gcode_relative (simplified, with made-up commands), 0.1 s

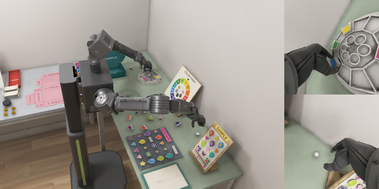R 633 -267 122, 0 0 -100, 100 -1 0, 26, tips 13 12 104, 13 66 105, 5 36 63, -8 33 56, -18 33 50. L 545 526 26, 2 28 -96, -100 -1 -3, 17, tips 13 -18 104, 12 -59 105, 6 -38 53, -9 -36 47, -18 -35 43. Base. Camera -49 -1219 1265, 24 74 -64, 96 -27 5

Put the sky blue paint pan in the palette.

T1 G91 G1 X0.0 Y0.0 Z0.0 A0.0 B0.0 C0.0 S26.7
T2 G91 G1 X0.0 Y-0.1 Z-2.2 A0.0 B0.0 C0.0 S2.0
